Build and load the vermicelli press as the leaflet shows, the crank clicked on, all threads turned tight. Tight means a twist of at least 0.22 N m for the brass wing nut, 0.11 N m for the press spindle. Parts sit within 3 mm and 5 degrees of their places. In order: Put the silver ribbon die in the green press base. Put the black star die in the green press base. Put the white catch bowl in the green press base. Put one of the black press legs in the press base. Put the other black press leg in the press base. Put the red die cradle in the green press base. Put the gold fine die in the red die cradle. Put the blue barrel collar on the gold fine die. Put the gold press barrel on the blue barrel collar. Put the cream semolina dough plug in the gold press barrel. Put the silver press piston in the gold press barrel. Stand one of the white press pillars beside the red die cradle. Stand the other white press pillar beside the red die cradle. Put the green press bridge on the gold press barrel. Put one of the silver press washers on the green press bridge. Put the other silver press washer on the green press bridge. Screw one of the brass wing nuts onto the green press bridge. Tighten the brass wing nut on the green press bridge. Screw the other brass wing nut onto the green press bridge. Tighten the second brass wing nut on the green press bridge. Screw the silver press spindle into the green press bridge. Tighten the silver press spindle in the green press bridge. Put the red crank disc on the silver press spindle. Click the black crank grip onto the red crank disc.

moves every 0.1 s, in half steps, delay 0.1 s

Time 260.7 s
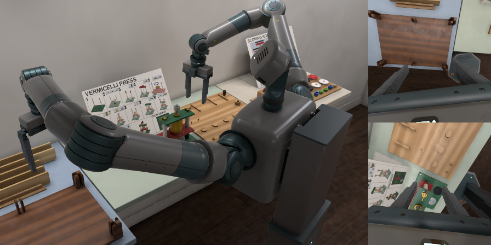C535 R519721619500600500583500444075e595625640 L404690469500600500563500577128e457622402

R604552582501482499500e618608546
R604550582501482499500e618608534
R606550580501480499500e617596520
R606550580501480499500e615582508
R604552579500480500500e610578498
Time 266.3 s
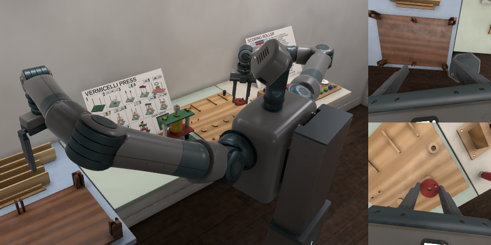C535 R574748663500600500599500488054e656673643 L404690470500600500563500577128e457622403

R400442417
R400442417
R401442418
R401442418e390440519
R401442415
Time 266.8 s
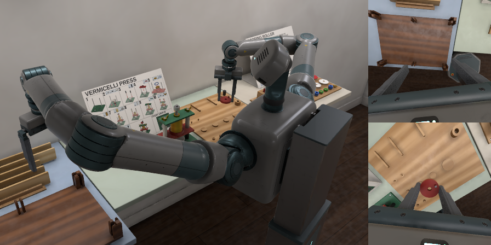C535 R553736646500600500599500488054e638663649 L404690470500600500563500577128e457622403

R400440417
R400442417
R401442418e378440494
R401442418
R401442418
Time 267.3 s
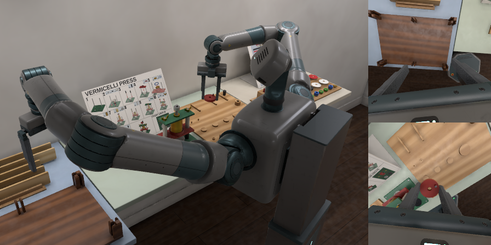C535 R532725630500600500599500488054e614650651 L404690470500600500563500577128e457622403

R401442418
R400446417
R400452417e378452462
R401468418
R407484424
